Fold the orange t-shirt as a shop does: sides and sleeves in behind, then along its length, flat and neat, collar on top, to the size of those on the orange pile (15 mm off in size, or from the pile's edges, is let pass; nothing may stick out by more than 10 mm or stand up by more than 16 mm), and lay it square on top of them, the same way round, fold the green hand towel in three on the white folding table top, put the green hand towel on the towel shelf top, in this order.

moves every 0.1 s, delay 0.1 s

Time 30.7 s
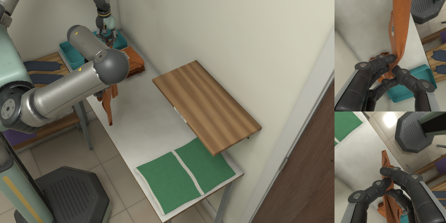C552 R434760475499600501400499501000t500493643i523491641m500510649r477496644e464663411 L436760556500600499400500503002t500511644i523501645m500492649r477513640e366669575

hold
hold
hold
hold
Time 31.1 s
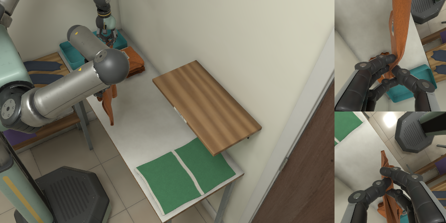C552 R434760475499600501400499501000t500493643i523491641m500510649r477496644e464663411 L436760556500600499400500503002t500511644i523501645m500492649r477513640e366669575

hold
hold
hold
hold
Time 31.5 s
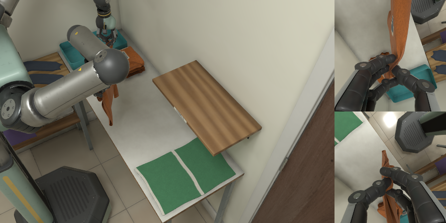C552 R434760475499600501400499501000t500493643i523491641m500510649r477496644e464663411 L436760556500600499400500503002t500511644i523501645m500492649r477513640e366669575

hold
hold
hold
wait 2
Ri500499499
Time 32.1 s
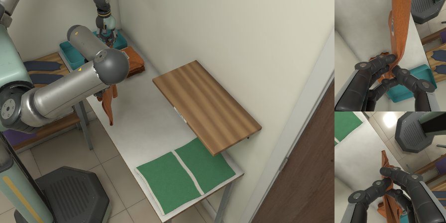C552 R434760475499600501400499501000t500493643i523491641m500510649r477496644e464663411 L436760556500600499400500503002t500511644i523501645m500492649r477513640e366669575

R500500497 L497499498
R500500494500499501500 L493499495500499501500
R501500492499497501500 L488499491499498501500
R501500491499496502500 L486499489499498502500e496494498
R501500490499496502500 L485500489499498502500e497489495
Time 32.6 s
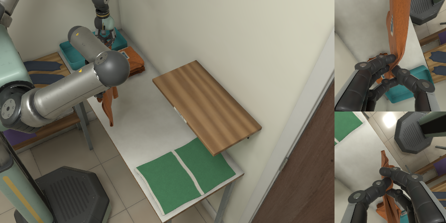C552 R434760474498600500400498500000t500493643i523491640m500510649r477496644e464664409 L434760555499600499400499501002t500511644i523501645m500492649r477513640e365669576

R501500489499496502500m500478490 L485500489499498502500
R501501490499496502500 L485500488499497503500
R501501490499495503500 L485501488499497503500
R502501490498495503500 L484501488499497503500
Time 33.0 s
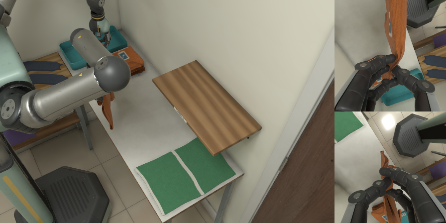C552 R435760470494600499400494492000t500494643i523491640m500510649r477496644e465665405 L428760549496600497400496498002t500511644i523501645m500492649r477513640e363667575

R501501490498495503500 L484501488499497503500
R501501490499495503500 L484501487499497503500
R501502489499494503500 L484502486499497503500
R501502489498494503500 L484502487498497503500
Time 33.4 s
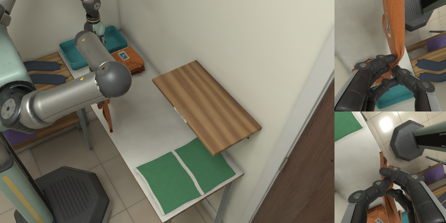C552 R436761466490599496402489484000t500494643i523491640m500510649r477496644e466667400 L421761544493600496401492493002t500511644i523501645m500492649r477513640e361667576

R501502490498494503500 L484503487498497503500e499500500
R501502491499494503500 L485503487499497503500
R500503490499494503500 L485503487499497504500
R500504490498494503500 L485504487498496504500
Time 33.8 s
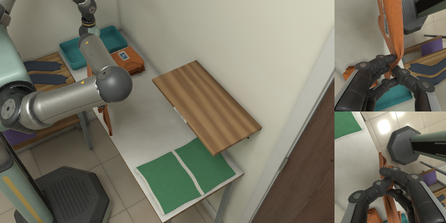C552 R437762462485599493404484475000t500494643i523491640m500511649r477496644e467668398 L415762539489599494401488489002t500511644i523501645m500492649r477513640e360667577

R500505490498494502500 L486505487
R500507490499495502500 L485507487499498502500
R500511490500496501500 L484512485
R500516490501496500500e503507497 L486516485500499501500
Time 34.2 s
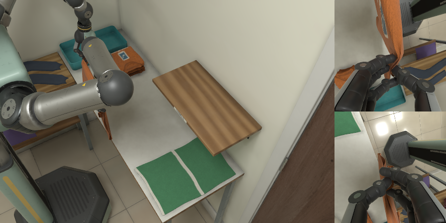C552 R437765458482598489408480467000t500494643i523491640m500511649r477496644e467670396 L410765533486599491402484485002t500511644i523501645m500492649r477513640e360669578

R500519491501496500500 L488519486500499500500
R500520492501497500500 L490521489500498500500
R500520495501497499500 L493520494
R501517498501498498500 L497518498501499500500
